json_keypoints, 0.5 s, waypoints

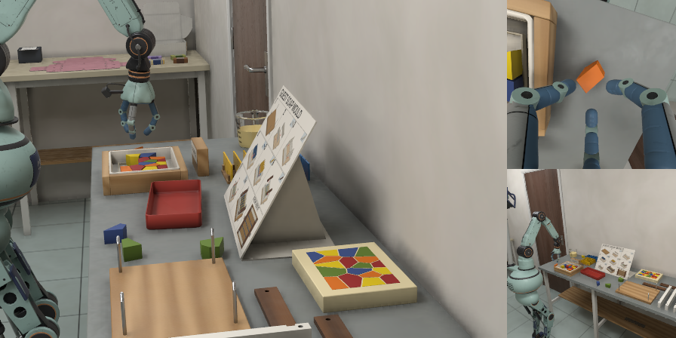R 369 11 86, -11 13 -99, 36 93 9, 45, tips 0 -31 146, 26 15 146, -26 15 146. Base. Camera 185 -2310 586, 21 94 -26, 97 -23 -3
{"arm": {"points": [382.0, -5.4, 204.5, 357.3, -19.5, 83.5, 380.7, 40.8, 89.1], "thumb": [0.0, -31.2, 146.4], "index": [25.6, 15.1, 146.2], "middle": [-26.2, 15.3, 146.1]}, "base": [0.0, 0.0, 0.000]}

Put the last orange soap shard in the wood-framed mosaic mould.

{"arm": {"points": [383.8, -10.0, 197.6, 357.4, -21.7, 76.6, 380.6, 39.3, 83.4], "thumb": [0.0, -31.0, 146.5], "index": [26.1, 15.6, 146.2], "middle": [-26.9, 15.7, 146.1]}, "base": [0.0, -0.1, 0.000]}
